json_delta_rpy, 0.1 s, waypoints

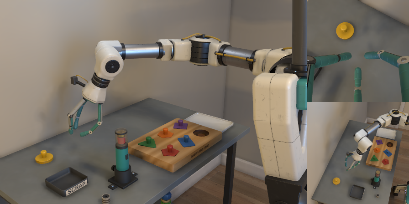R 720 119 882, 41 22 -89, 1 -97 -24, 31, tips 0 -22 199, 20 11 199, -19 11 199. Base. Camera -184 850 1425, 57 -74 -36, -80 -61 0

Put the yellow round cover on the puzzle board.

{"arm": {"position": {"x": 59.8, "y": 66.8, "z": -0.1}, "rotation": {"roll": 0.2, "pitch": -0.6, "yaw": -0.1}, "thumb": {"thumb_x": 0.0, "thumb_y": -0.1, "thumb_z": 0.0}, "index": {"index_x": 0.1, "index_y": 0.0, "index_z": -0.1}, "middle": {"middle_x": 0.2, "middle_y": -0.1, "middle_z": 0.0}}, "base": {"forward": -0.1, "left": 0.0, "turn_left": 0.0}}
